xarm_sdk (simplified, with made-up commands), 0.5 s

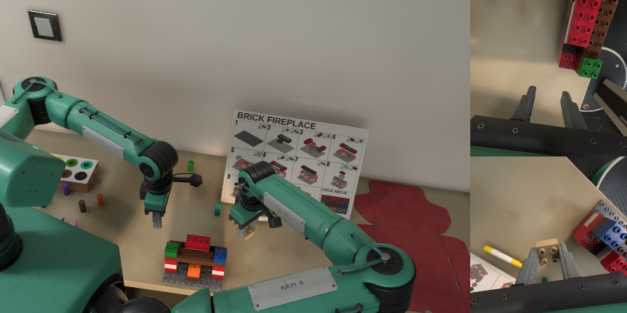R 513 -287 113, 1 0 -100, -91 41 -1, 30. L 430 -68 140, 0 0 -100, -96 -29 0, 39. Base. Camera -157 -418 1012, 70 20 -68, 37 -92 11
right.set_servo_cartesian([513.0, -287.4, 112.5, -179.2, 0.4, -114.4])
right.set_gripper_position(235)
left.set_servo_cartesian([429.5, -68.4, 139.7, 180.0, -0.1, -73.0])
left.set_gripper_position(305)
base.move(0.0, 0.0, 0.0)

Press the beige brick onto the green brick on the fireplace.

right.set_servo_cartesian([450.0, -212.1, 145.0, -180.0, 0.2, -136.2])
right.set_gripper_position(161)
left.set_servo_cartesian([502.0, 26.6, 133.8, 180.4, 0.4, -73.0])
base.move(0.2, 0.1, 0.0)
